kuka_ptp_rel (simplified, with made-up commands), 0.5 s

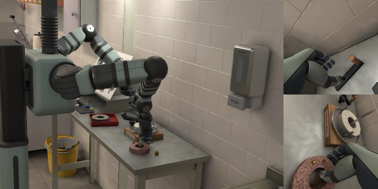R joints 107 30 50 114 38 10 -57, 429 -106 766, -19 -19 -96, 68 68 -27, 33, tips 13 17 104, 17 62 105, 3 62 105, -10 62 102. L joints 121 23 30 103 45 21 13, 565 245 820, 6 -2 -100, -88 -47 -4, 33, tips 13 -16 105, 18 -62 105, 3 -62 105, -10 -62 102. Torso joints 661. Base. Camera -336 -1463 1394, 47 85 -25, 88 -47 5

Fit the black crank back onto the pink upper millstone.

R: GRIP(21.2)
R: SET_thumb({thumb_x 0.1, thumb_y 4.9, thumb_z 0.0})
R: SET_index({index_x 0.9, index_y -7.8, index_z 0.0})
R: SET_middle({middle_x 0.0, middle_y -8.6, middle_z 0.0})
R: SET_ring({ring_x 0.0, ring_y -8.6, ring_z 0.1})
L: GRIP(32.9)
